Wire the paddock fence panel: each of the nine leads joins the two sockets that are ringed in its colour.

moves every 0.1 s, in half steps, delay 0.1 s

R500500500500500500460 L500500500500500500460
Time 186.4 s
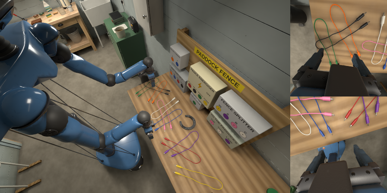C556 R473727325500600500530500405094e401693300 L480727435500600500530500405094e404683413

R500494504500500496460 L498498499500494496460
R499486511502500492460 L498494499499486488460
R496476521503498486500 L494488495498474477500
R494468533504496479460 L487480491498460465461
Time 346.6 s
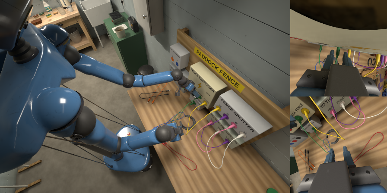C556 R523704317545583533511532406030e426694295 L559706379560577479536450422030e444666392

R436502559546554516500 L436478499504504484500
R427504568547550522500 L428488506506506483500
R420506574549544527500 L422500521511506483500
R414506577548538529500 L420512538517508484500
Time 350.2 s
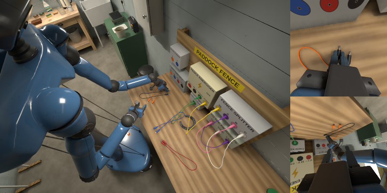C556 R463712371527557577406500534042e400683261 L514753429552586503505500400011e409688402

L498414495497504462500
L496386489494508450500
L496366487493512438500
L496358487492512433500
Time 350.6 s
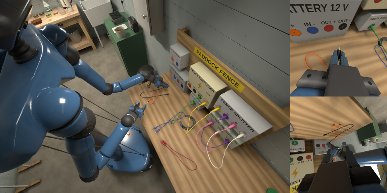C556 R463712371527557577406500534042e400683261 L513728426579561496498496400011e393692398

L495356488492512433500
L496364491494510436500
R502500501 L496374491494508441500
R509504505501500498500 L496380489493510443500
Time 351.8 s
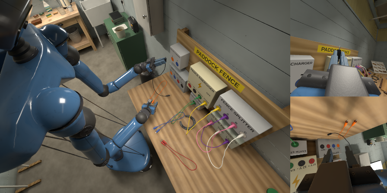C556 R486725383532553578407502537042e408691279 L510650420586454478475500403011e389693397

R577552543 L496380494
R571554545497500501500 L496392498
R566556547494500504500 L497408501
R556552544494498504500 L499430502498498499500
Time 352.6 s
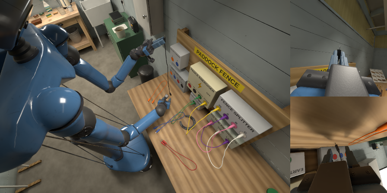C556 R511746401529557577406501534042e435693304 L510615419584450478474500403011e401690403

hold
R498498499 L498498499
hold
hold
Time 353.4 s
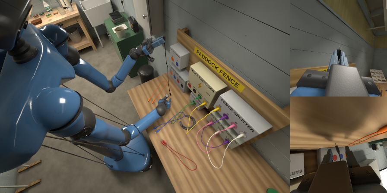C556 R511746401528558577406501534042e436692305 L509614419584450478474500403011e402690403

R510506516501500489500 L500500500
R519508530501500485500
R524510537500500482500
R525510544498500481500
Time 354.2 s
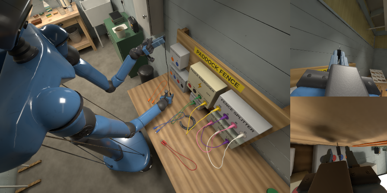C556 R519750414538552576408519534042e444689315 L509614419584450478474500403011e402690403

R501498503501500498460
R498500499500500500500
R500500500500500500469
R500500500
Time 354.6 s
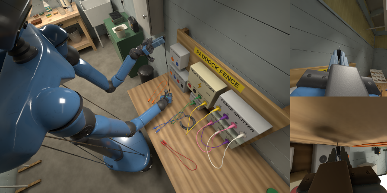C556 R519750415539551576408520534012e445689317 L509614419584450478474500403011e402690403

hold
hold
R498498499 L501502498
R500488496499498497500 L506512488502504505500
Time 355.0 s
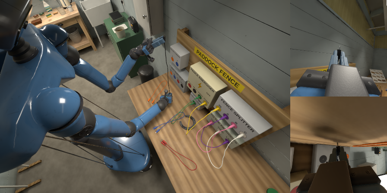C556 R519750415539551576408520534012e445689317 L509614419584450478474500403011e402690403

R500476491498494490500 L513528475503508515500
R499460484495488479500 L520554461505510525500
R496448473489480470500 L527580447506514537500
R494434459482470457500 L529612438506516550500
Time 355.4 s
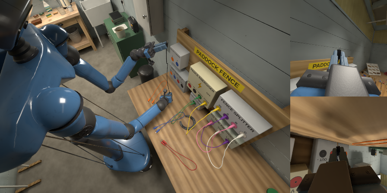C556 R519743413539549577409531527012e443690313 L513623412588463471468498405011e401690403

R490426445474464446500 L527638438506512564500
R486428435465460442500 L517656448504506572500
R484434427457458440500 L506664462502500575500
R482442421452458440500 L489664481500490579500
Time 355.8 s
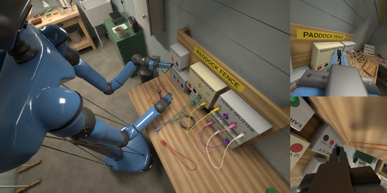C556 R516728399538552577427567491012e434693304 L518654400593508464466484407011e399691400

R482448417449458442500 L474662498502478580500
R484452418445456445500 L454654515503468578500
R485458419443456449500 L443640527505460574500
R490464423439454453500 L440620539506454564500
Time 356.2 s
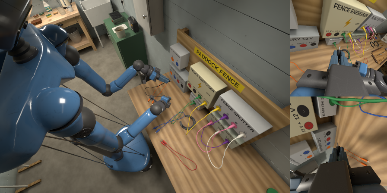C556 R512717381539563567471577444012e426694296 L511689401578560480497472404011e397692397

R498470434436454458500 L447602543508454551500
R508478448437452466500 L474590543506460537500
R521486463439452474500 L504582540506470523500
R542490483448460478500 L537580532504482513500
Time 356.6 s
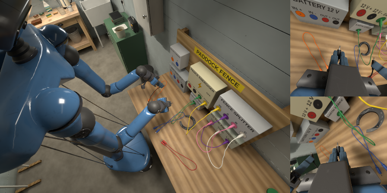C556 R512710368540578548517545412012e427694296 L502711409555583504535482408011e396692395

R563496505459468484500 L563578525502492505500
R582502524475478487500 L574576522
R593506534488486489500 L574570522498500499500
R590508535497494492500 L564556519
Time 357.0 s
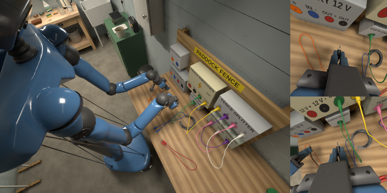C556 R527710370541584535540518410012e440692306 L516729415550586509541485410011e406689397

R578506531503500495500 L553542516499500497500
R555504524505502496500 L536526509
R535504515 L523512507500500496500
R517502506 L512504504
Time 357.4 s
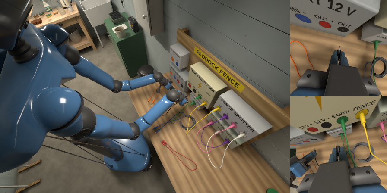C556 R542712376544582536542517411012e452688313 L526738418551586508542484410011e417685399

R504498502 L502500501
L500498500498500499500
hold
hold
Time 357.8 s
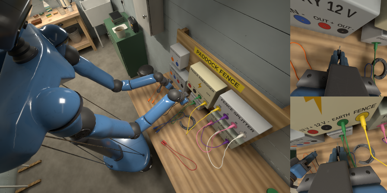C556 R544712376544582536542517411012e454687313 L527738419552585508541483411011e418685399

hold
hold
hold
R498500499
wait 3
L519498507
L537498515
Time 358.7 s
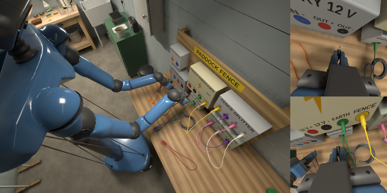C556 R544712376544582537542518411012e453687313 L527738419552585508541483411011e418685400

L543498517
R500500500 L539500515500498500500
L531498514
L523498512
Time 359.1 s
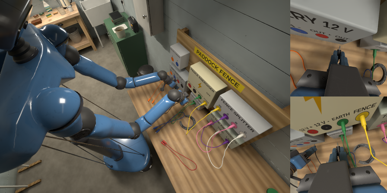C556 R544712376544582537541517411012e453687313 L535738422552585508542483411011e427679402

L516498508
L515496505
L517496506501500498500
L519496507502500496500
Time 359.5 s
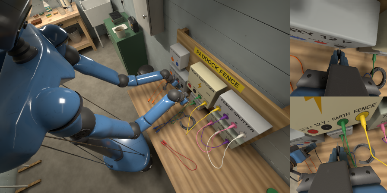C556 R543712376544582537542517411012e453687313 L539738424552585508542483411011e432676403

L519494507
L522492509503500495500
L526492511
L528490512502500492500
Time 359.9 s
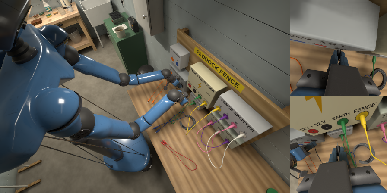C556 R543712376544582537542517411012e453687313 L541738425552585509542483411011e434674404

hold
hold
L517492506503498495500
L508496502502500496500
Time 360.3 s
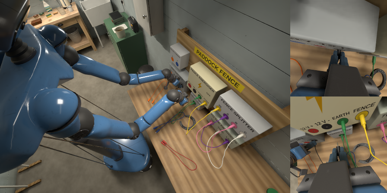C556 R543711376544582537542517411012e453687313 L541738425551585508542483411011e435673404

L506496501
hold
hold
L500500500500500500500
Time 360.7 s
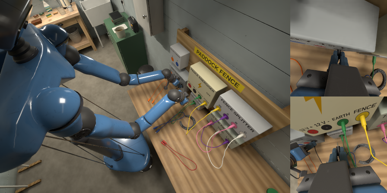C556 R544712376544582537542517411012e453687313 L541738425551585508542483411011e434674404

hold
hold
hold
L498498499
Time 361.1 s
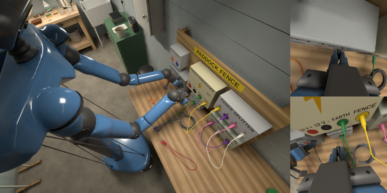C556 R544712376544582537541518411012e453687313 L541738425551585508542483411011e434674404

hold
hold
hold
hold
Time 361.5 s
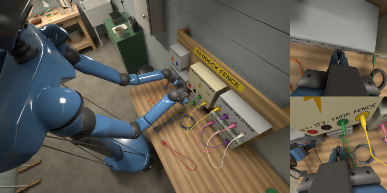C556 R544712376544582536541518411012e453687313 L541738425551585508542483411011e434674404

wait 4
L498498499500500500519
hold
hold
hold
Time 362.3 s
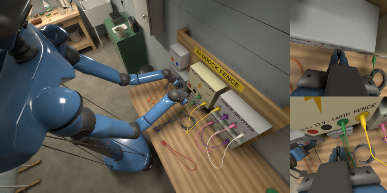C556 R544712376544582537542518411012e453687313 L541738425551585508542483411011e434674404

hold
hold
R498498504 L497496501
R497498510 L497486501501500498500
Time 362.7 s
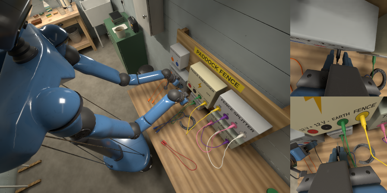C556 R543712376544582537541518411012e453687313 L541737425551585508542483411030e434674404

R496498516 L487474498500500496500
R495498518501500498500 L471460492
R496496521 L453454487502500496500
R496496521 L441454479502500492500
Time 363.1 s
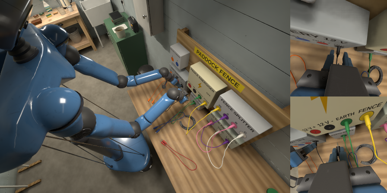C556 R543712380544582537542518411012e453687314 L537731424553584508541483411030e429678403

R497498519 L430458474502502487500
R498498517 L421462471503502486500
R498498513 L411460468503502486500
R499500506 L401454465504504488500
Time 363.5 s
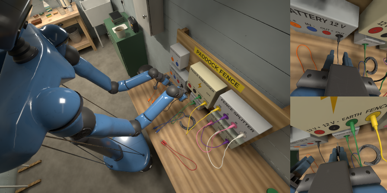C556 R543712384545582537542517411012e454686317 L521722418561579509539481410030e410688398

L393448468
L387444474502500501500
L388444481500498509500
L395452489498498517500
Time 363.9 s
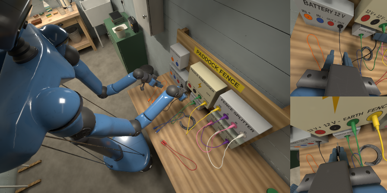C556 R542712384545582537542518411012e455686317 L497710412563577510537481409030e388693394

L418466494497496523500
L447484498497496523500
L473496500498498517500
L490500502
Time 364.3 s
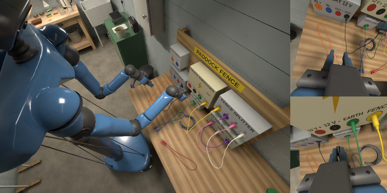C556 R542712384545582537542517411012e454686317 L481704411551585510542485410030e383694393

hold
L500498500
hold
hold
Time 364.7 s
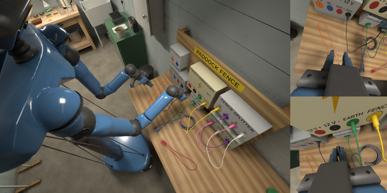C556 R543712384545582537542518411012e454686317 L481704411549586510542486410030e384694393

R520498510
R540498518
R546498519
R540500518
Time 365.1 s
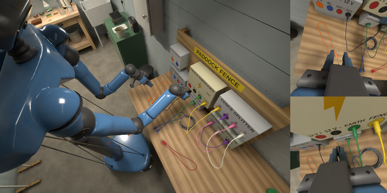C556 R548711387544582537542517411012e458684319 L481704411549586510542486410030e384694393

R530498515
R521498511501500498500
R519498507
R519498507501500498500
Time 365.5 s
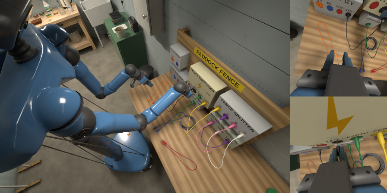C556 R554712390545581537542518411012e464680323 L481704411549586510542486410030e384694393

R520496510
R522496509502500496500
R526494511503500495500
R529494513504502493500
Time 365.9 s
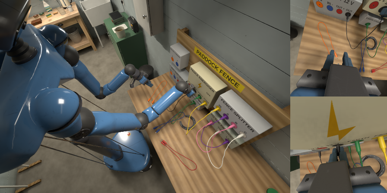C556 R557712391544582537542518411012e466678324 L480703411549586510542486410030e384694393

R526494511
R522494509 L505502503499500502500
R515496505503500495500
R507496504502500496500 L507504504
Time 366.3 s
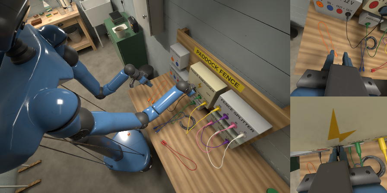C556 R557712391544582537542518411012e468677325 L480703410549587510542486410030e384694393

R505498503
R505498503
hold
hold
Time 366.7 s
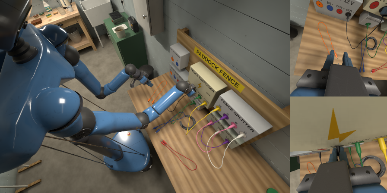C556 R557712391545582537542518411012e467677324 L481704411549587510542486410030e385693393

R502500501500500500500
hold
hold
hold
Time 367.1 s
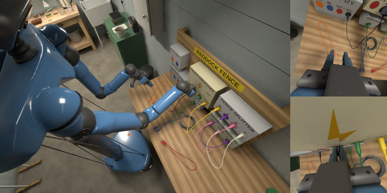C556 R557712391544582537542518411012e467677324 L481704411549587510542486410030e384693393

R500500500
hold
hold
hold
R500500500500500500518
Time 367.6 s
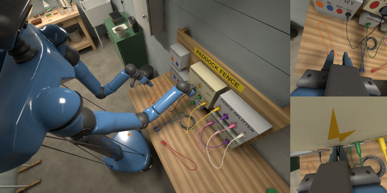C556 R557712391545582537542518411012e467678324 L481704411549587510542486410030e384693393

hold
hold
hold
hold
hold
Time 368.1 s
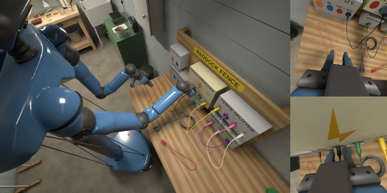C556 R558712391545582537542518411030e467678324 L481704411549587510542486410030e384693393

hold
R497490496501500498500 L500500500502506501500
R492480494 L501500498506516501500
R477468484501500498500 L499502497513528505500
R459454475504500497513 L497506496519542507504
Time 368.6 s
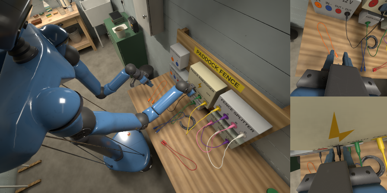C556 R557710391545581537542518411030e466678324 L481704411549587509537488408030e385693393

R440454467507502495500 L498510495522552509500
R423460465513502493500 L496514494523558512500
R405472465520506497500 L497516492523562512500
R391482467528512503500 L498520490521566511500
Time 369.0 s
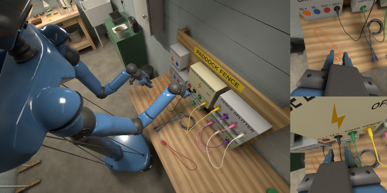C556 R545701384548577541542521412042e456685317 L481706410545589505501505400030e386693394

R380492471536518514500 L498524490521568511500
R372498473544524524500 L499528488520568513500
R371504479548528538500 L497532487519568512500
R376510484551532550500 L496536487514568512500
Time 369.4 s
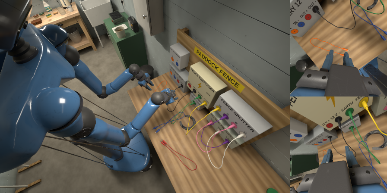C556 R519698377548569553527546416043e434693302 L480712408538593498452518414034e388693394

R380516488549534558500 L497538487512568511500
R387520492544534563500 L499542488512568513500
R396522497540534567500 L499546488509570513500
R405524497536534570500 L499548488504570513500
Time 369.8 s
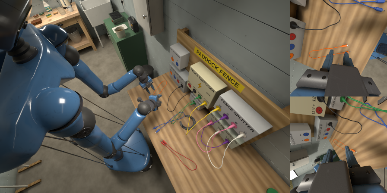C556 R490701374534565568475576440043e412692284 L480721405524597490411518458034e393692395

R416526498531534572500 L498550490500570513500
R424526499528534573500 L499552493497570514500
R436526501525536571500 L499552493493566514500
R448524501522538572500 L499550493491562513500
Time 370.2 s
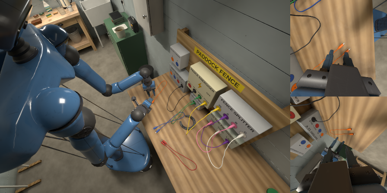C556 R474706373520563575430562466043e405690278 L480731403508598482400509503034e399691397

R462520501520538571500 L498546495489556512500
R472518502518536565500 L499538497486548513500
R482514500513530554500 L498530499487536512500
R491508500510522539500 L498520499490524506500
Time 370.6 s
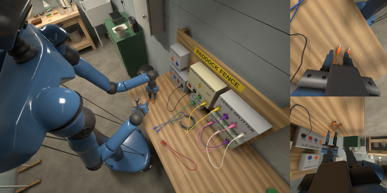C556 R465711373510559580402520497043e401688273 L479742401488596474410501544034e408688399

R497504501505514521500 L498510499494514504500
hold
hold
R498500499500498500500
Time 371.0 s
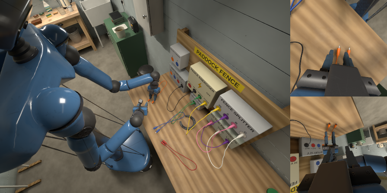C556 R464712373508557582400501509043e400688273 L479745401481594471416500554034e412687400

L500506500498500499500
R500500500500500500500 L500514500495502497500
L500524500491502500500
L499534502488502505500
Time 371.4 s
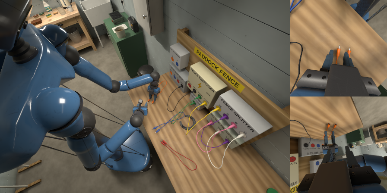C556 R464712373508557582400501509043e400688273 L479746401482593469416502555034e412687400

L499534502487500512500
L500530500489500512500
L500520500492500512500
L500510500494500508466
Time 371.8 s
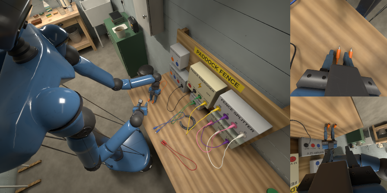C556 R464712373508557582400501509043e400688273 L479753401476589461417501555034e418684403

hold
L498500499
hold
hold
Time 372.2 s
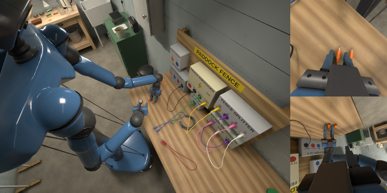C556 R464712373508557582400501509043e400688273 L479755401472587458417500555034e421682404

hold
hold
hold
L500498500
L499486502496496503500
